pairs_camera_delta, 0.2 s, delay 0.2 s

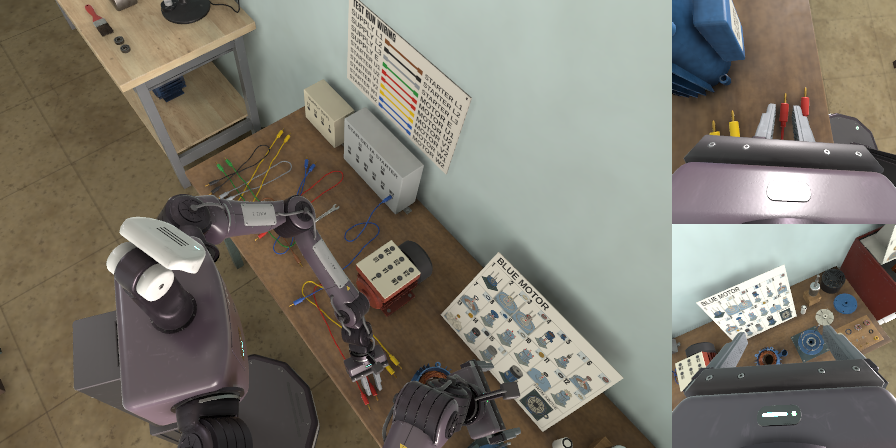R 306 328 955, 65 20 73, 26 84 -47, 110. L 106 466 1451, 24 86 46, -91 37 -20, 23. Base. Camera 1520, 0 -49 -87

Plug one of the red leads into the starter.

R: position x=+0 y=+0 z=+0 | L: position x=+1 y=+6 z=+8 rotation rx=+0.0 ry=+0.0 rz=-0.1 | base forward=+0 left=+0 turn_left=+0.0
